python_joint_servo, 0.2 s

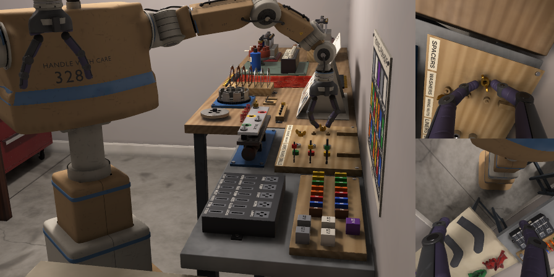R joints 157 19 -112 115 -62 56 98, 278 -153 1175, 0 0 -100, 0 100 0, 126, tips 0 -74 146, 0 74 147. L joints 115 54 131 57 39 42 26, 237 733 885, 0 0 -100, 47 88 0, 21, tips 0 19 146, 0 -18 147. Torso joints 512. Base. Camera 1426 -536 1403, -79 53 -31, 57 82 -3
right.servo_j([2.738, 0.329, -1.963, 2.014, -1.078, 0.978, 1.717])
right.gripper.move(0.126)
right.move_thumb(0.000, -0.074, 0.146)
right.move_index(0.000, 0.074, 0.147)
left.servo_j([2.007, 0.946, 2.282, 0.988, 0.686, 0.726, 0.457])
left.gripper.move(0.021)
left.move_thumb(0.000, 0.019, 0.146)
left.move_index(0.000, -0.018, 0.147)
torso.move(0.512)
base.move(0.000, 0.000, 0.000)

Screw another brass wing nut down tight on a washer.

right.servo_j([2.738, 0.330, -1.963, 2.014, -1.078, 0.978, 1.716])
left.servo_j([1.977, 0.957, 2.309, 0.975, 0.680, 0.716, 0.455])
left.gripper.move(0.010)
left.move_thumb(0.000, 0.013, 0.146)
left.move_index(0.000, -0.012, 0.147)
